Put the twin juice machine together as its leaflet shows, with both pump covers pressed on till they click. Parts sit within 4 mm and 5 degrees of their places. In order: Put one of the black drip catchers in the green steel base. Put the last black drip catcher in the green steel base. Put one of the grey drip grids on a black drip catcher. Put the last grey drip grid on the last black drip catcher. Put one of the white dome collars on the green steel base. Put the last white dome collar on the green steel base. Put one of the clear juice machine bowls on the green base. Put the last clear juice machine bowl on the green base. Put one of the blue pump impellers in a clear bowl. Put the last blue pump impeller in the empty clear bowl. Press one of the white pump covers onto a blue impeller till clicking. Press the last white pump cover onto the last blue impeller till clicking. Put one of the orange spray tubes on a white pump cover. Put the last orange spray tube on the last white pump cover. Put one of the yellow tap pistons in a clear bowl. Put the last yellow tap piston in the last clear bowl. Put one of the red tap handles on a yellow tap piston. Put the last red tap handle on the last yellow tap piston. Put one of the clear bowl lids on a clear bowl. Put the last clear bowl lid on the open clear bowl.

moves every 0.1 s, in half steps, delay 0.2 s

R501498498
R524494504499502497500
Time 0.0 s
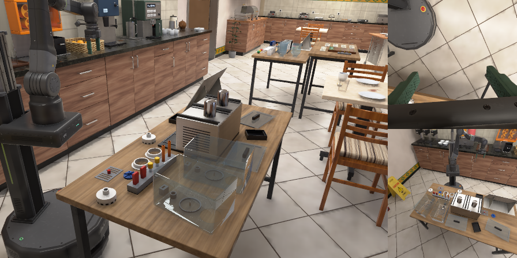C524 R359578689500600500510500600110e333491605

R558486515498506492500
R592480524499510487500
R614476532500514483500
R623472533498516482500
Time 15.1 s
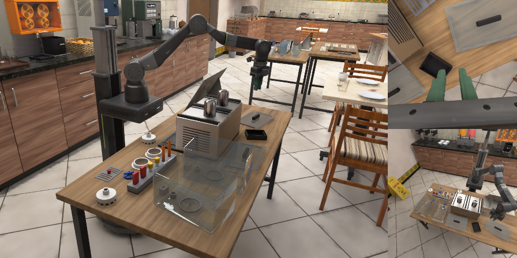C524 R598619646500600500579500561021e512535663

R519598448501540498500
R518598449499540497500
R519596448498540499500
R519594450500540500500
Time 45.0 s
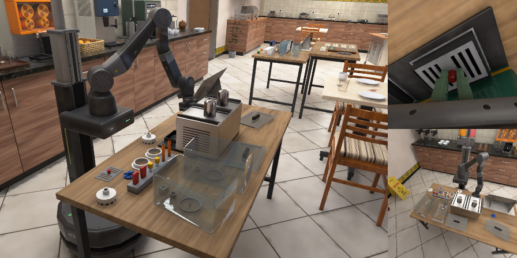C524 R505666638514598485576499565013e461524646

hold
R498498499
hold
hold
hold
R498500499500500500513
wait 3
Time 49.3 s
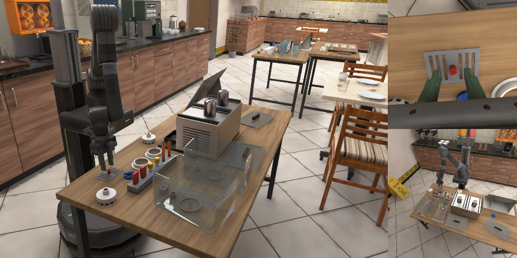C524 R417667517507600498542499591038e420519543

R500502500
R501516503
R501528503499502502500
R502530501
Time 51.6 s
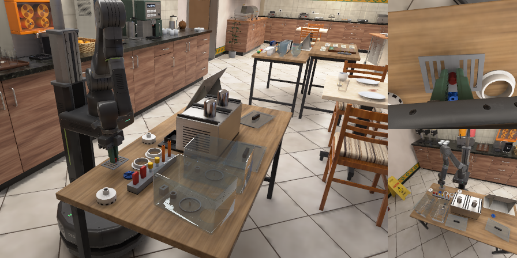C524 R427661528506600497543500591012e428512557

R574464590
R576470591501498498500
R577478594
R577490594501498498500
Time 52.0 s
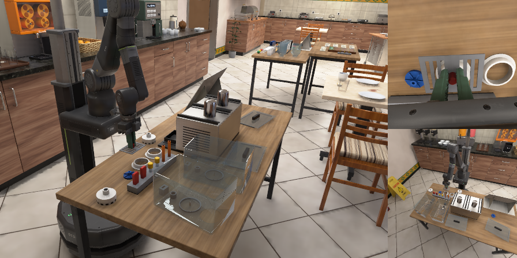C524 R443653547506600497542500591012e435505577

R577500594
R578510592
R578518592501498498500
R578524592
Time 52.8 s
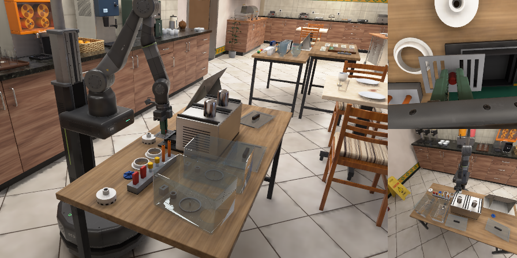C524 R476657586506600497539500592012e454511608

R531510536
R513504516500498500500
hold
hold
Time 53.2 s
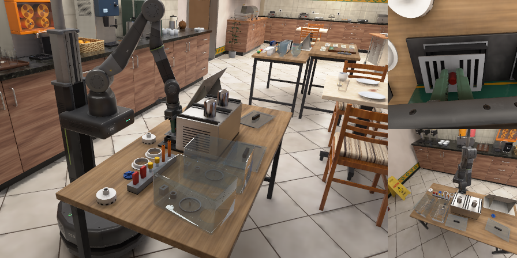C524 R485660597507600497539500592012e457514615

hold
R498502499
R497506501
R497510501
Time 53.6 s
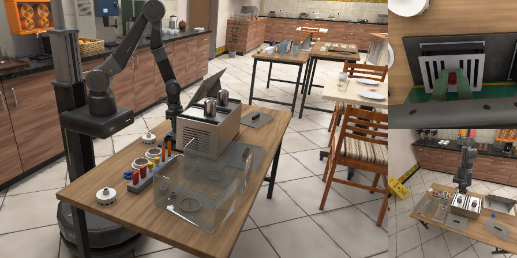C524 R485660597506600497539500592012e458514614

R497510501503500499500
R497510501
R499510502
R499510502
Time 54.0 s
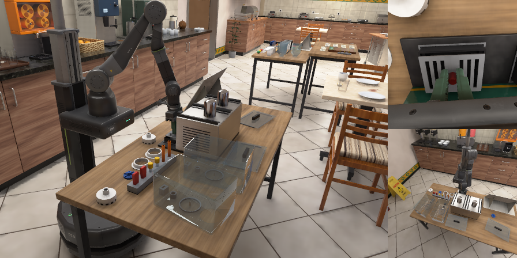C524 R485663597507600498539499592012e460516614

R498510499
R498510499
R498510499
R497510501
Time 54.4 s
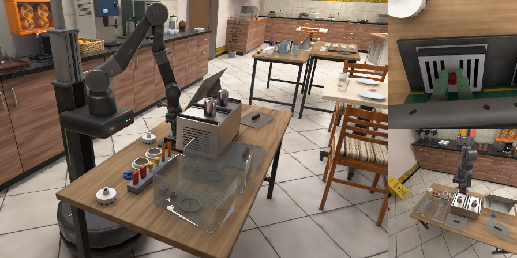C524 R485665598506600498539499592012e462518614

R497506501
R498498499
R498498499
hold
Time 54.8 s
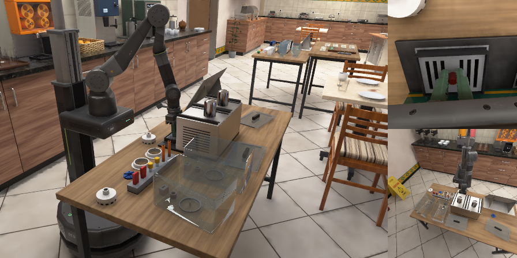C524 R485666597506600498538499592012e463518614

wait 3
R499498502500500500513
hold
hold
R498500499
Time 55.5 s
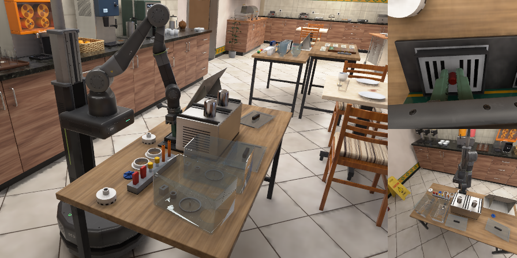C524 R485666598506600498539499592012e463518615

hold
hold
R497460498500500500540
R494420491500500500540
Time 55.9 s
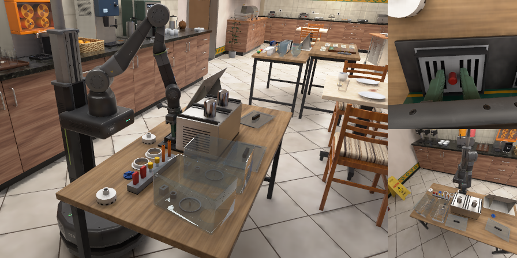C524 R485666598506600498539499592025e463518614

R478404468500500500540
R461418440501502503536
R447462411
R439508395501502503500
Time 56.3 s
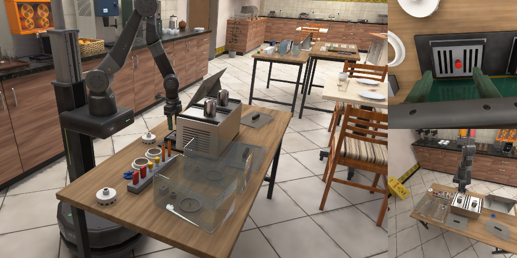C524 R481649591506600498539499592065e446505609

R436536391501502503500
R436544391499502504500
R435548390499502504500
R435548390499502504500
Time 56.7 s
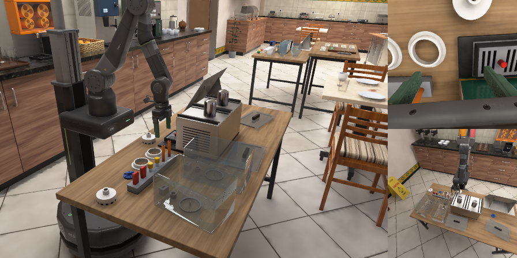C524 R470652571504600499540499592102e445506597

R435548393499502504500
R440546401501502503500
R450538417501502503500
R463528441
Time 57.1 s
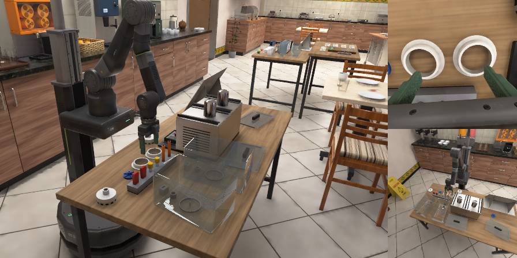C524 R455663545501600501541499591102e447516570

R480516469
hold
hold
hold
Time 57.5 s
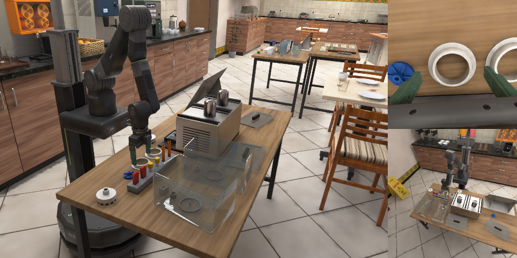C524 R450667537501600501542499591102e445520562

hold
hold
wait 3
R498514503
R498530503
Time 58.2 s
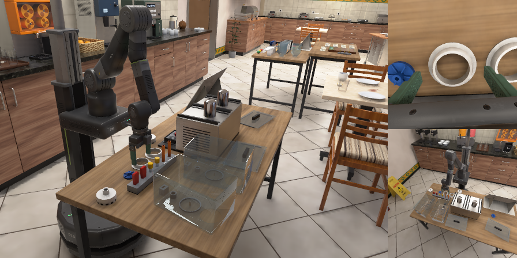C524 R450667537500600500542500591102e446520562

R499532502
R499526502
R499514502
hold
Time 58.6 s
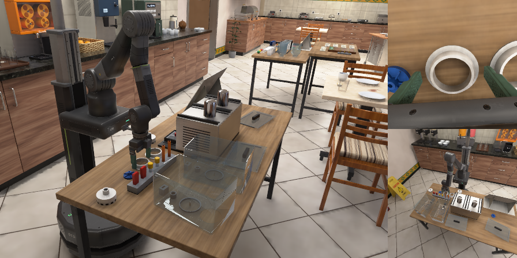C524 R450674537500600500542500591102e450525559

hold
R499498502500500500460
R499498502500500500460
R500498500500500500460
hold
R499498502500500500460
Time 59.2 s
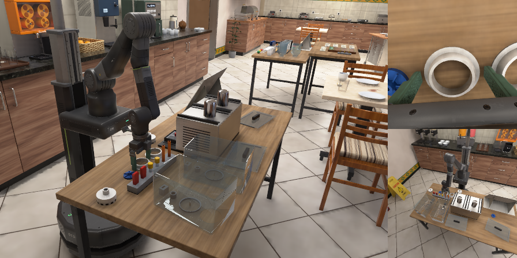C524 R450674537500600500542500591102e450526558

R499500502500500500460
R499500502500500500490
R499498502498500499490
R499498502500500500490
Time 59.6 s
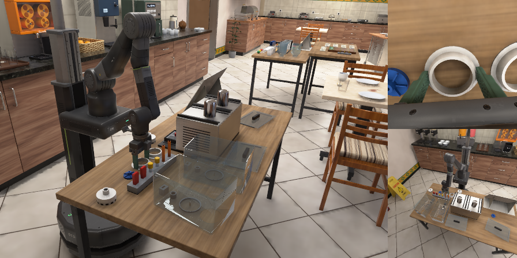C524 R450674537500600501542499591075e450526558

hold
hold
hold
hold
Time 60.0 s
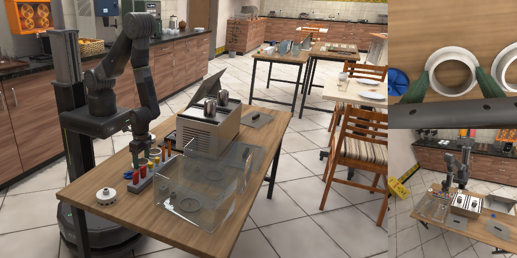C524 R450674537500600501542499591075e450526558

hold
R499464502
R500428500
R502410504
R507410507
R517410511
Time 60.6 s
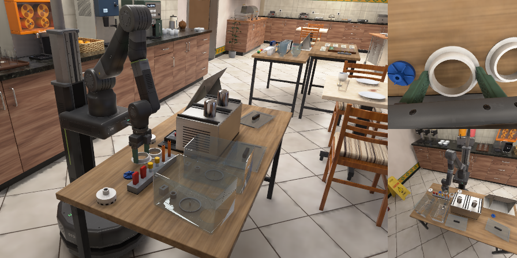C524 R450662537500600500542499591075e442515565

R524410514
R540404523
R556398531500500500500
R571400539
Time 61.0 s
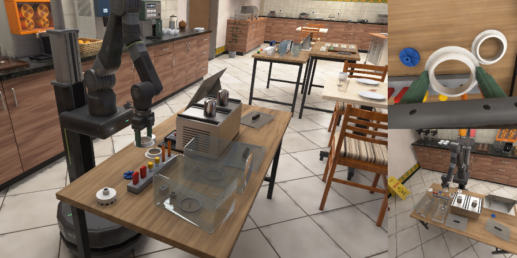C524 R456642540500600500542500591075e431503579

R582408544
R588414548
R590416549
R594424550
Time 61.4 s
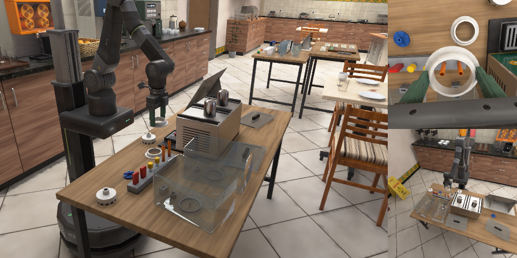C524 R473621549500600500542500591075e425497593

R600432552
R605444555
R609454557
R612464560
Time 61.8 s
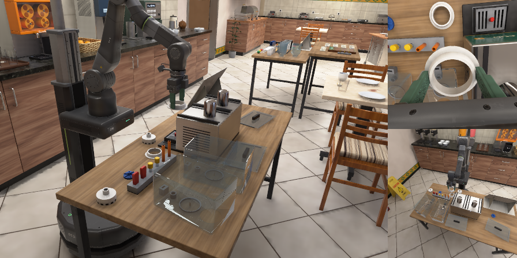C524 R492608559500600500542500591074e426496598

R612472560
R606482558501502498500
R594494550
R559514531
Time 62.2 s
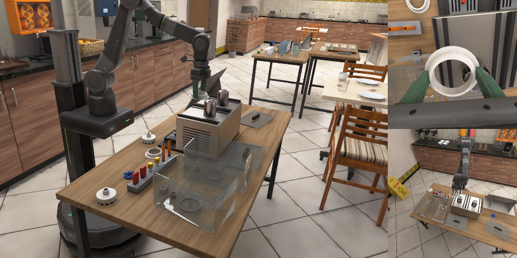C524 R519600574499600500543500590074e440502603

R524528514
R503520502
R497506501
hold
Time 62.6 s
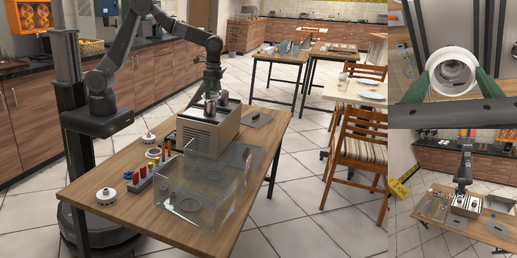C524 R527604578500600500543500590074e447506604

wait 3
R497498498
hold
R497498498
hold
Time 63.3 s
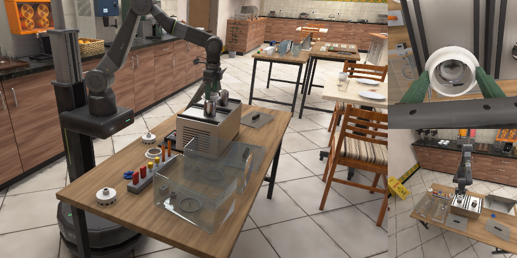C524 R527604578500600500543499590074e447506604

hold
hold
R498508499
R500518500497500501500
R499524502
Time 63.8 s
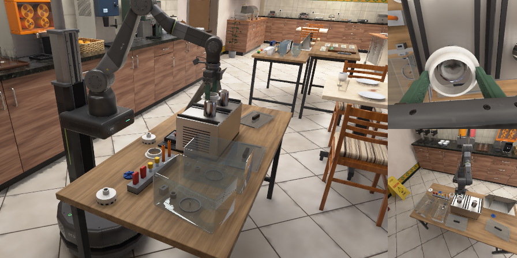C524 R527604578500600500543499590074e447506604

R499524502500500500500
R498522499
R497522498
R497524501
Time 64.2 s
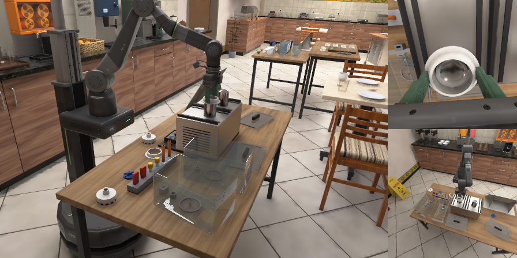C524 R527610578500600500543500590074e450508604

R497524501
R497522501
R498522499
R498522499
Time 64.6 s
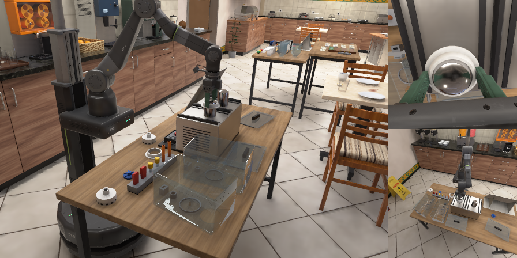C524 R527615578500600500543500590074e452510604

R497524501
R497524501
R497522501
R498520499
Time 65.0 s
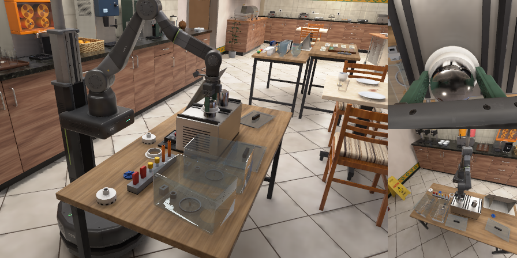C524 R527620578500600500543500590074e454511604

R498520499
R497518501
R497514501
hold
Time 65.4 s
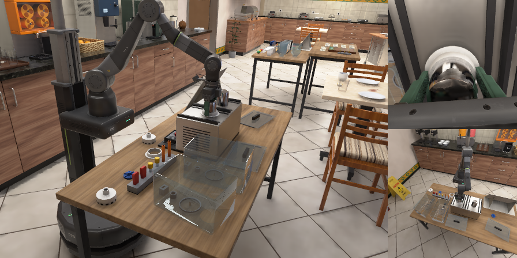C524 R527625578500600500543500590074e456513603

hold
R498502499500500500514
hold
hold
hold
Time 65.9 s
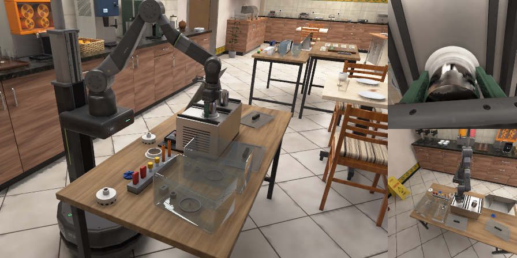C524 R527627578500600500543500590074e457513603

hold
hold
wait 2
R497462501500500500514
R494422501
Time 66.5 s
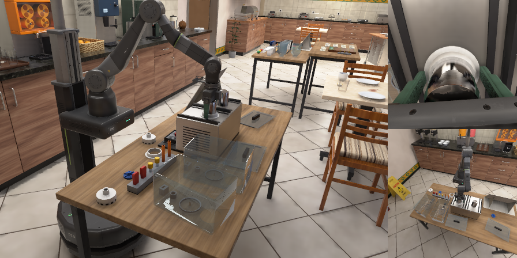C524 R527627578500600500543500590088e457514603

R487392501
R473390501
R437424503
R403474504
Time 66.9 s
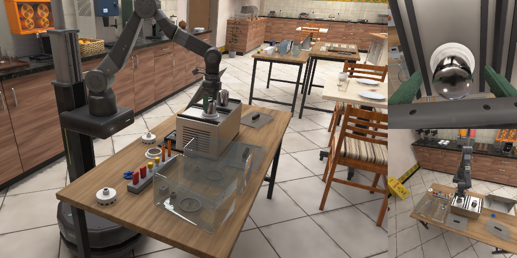C524 R526610578500600500543500590102e446506604

R387520505
R388550504
R391566503
R391570503
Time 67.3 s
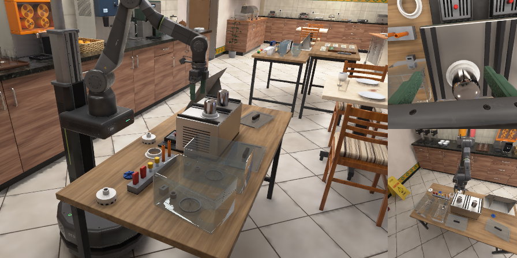C524 R506607579500600500543500590102e431498606

R396574499500498500500
R402578491
R414588480
R424594470
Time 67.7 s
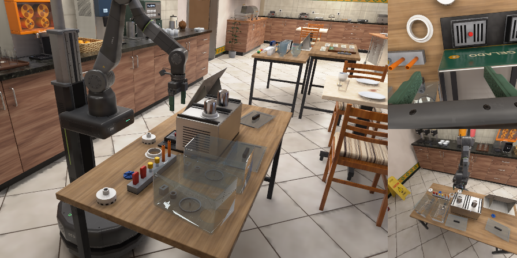C524 R483623579501600500542500591102e427496605

R439600458
R451604452
R458604452
R464600456
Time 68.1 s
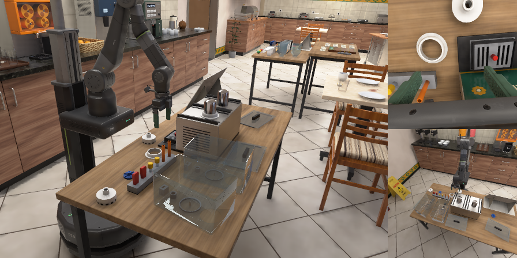C524 R469641572500600500542499591102e436500598

R477584470
R489562485
R495532497
hold
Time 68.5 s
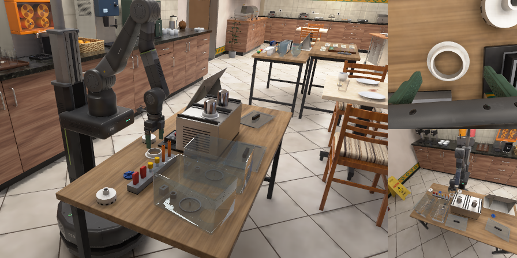C524 R462665563500600501542499591102e456517583

hold
hold
R500500500
hold
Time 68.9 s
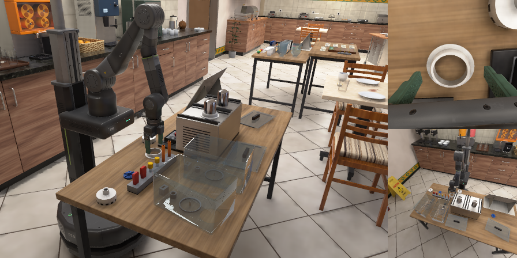C524 R462667563500600500542500591102e457518583

R498508499
R496522495
R497530493
R497530498
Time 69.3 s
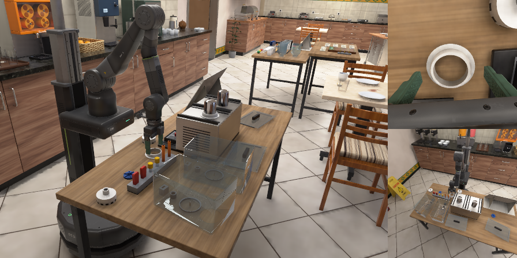C524 R462669562500600500542500591102e457519582

R499520502
R499508502
hold
hold
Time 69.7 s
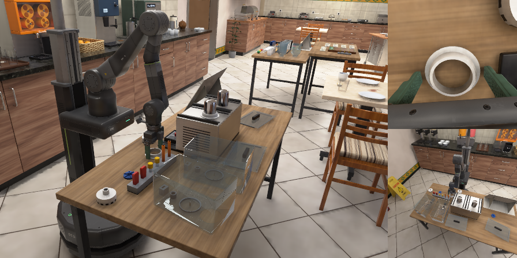C524 R461674562500600500542500591102e462525579

R500500500500500500460
R500500500500500500460
R499498502500500500460
R497498501500500500460
R497498501500500500460
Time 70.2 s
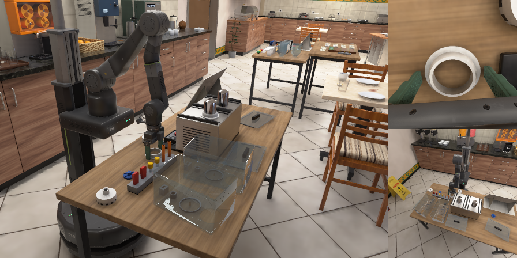C524 R462674562500600500542500591098e462525579

R500500500500500500490
R499500502500500500490
R499500502500500500490
hold
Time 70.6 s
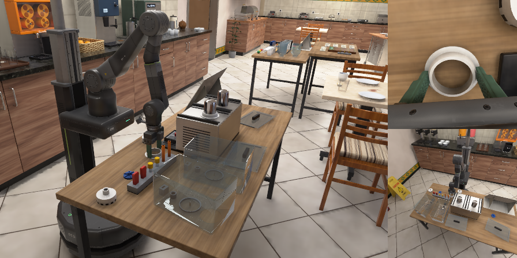C524 R462674562500600500542500591075e462525579

hold
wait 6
R497464501
R497430501
R497410501
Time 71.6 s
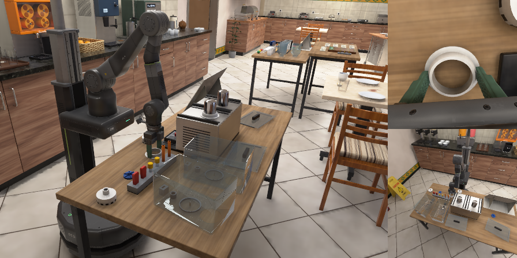C524 R462672562500600500542500591075e460522580

R500410500
R500408500
R499408502
R499408502
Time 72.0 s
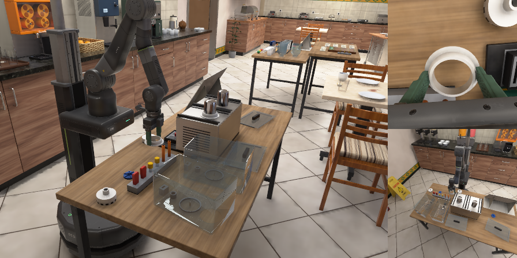C524 R461655562500600500542500591075e448510586

R500410500
R505410503
R510410510
R522414517
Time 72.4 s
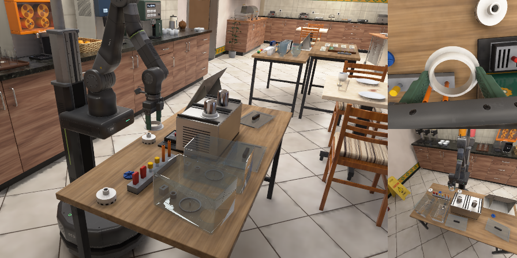C524 R462632562500600500542500591075e425496596

R538422526
R564432541
R585442556
R600458566
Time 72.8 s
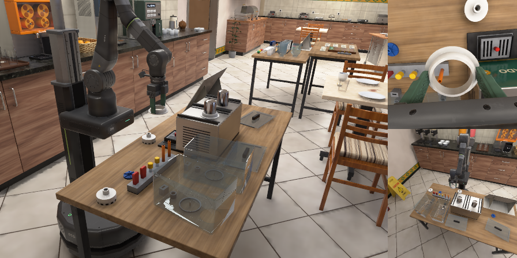C524 R470615568500600500542500591075e415492603

R605474569
R606480572
R606480572
R608482572
